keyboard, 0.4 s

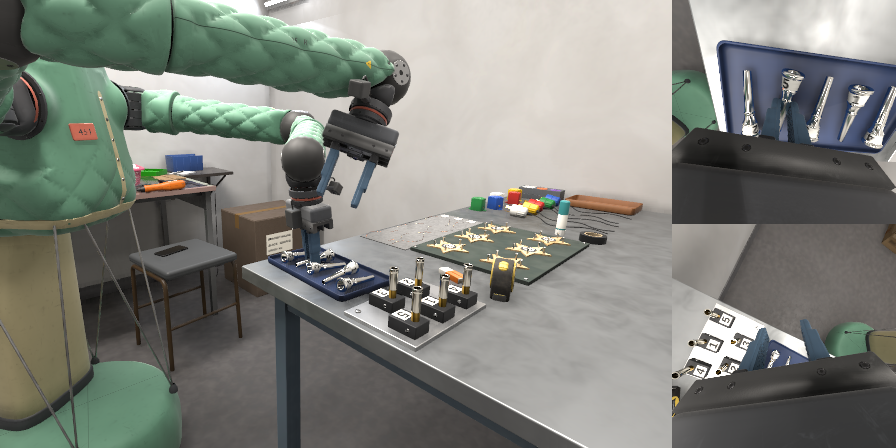R 7 113 608, -33 85 -41, -94 -29 16, 45. L -44 286 795, 9 99 6, 55 0 -83, 11. Camera 1106, 0 26 97, 100 -2 0

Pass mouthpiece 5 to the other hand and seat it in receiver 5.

R> w1 L> d1 r43 s10 i2 e3 l11 x11
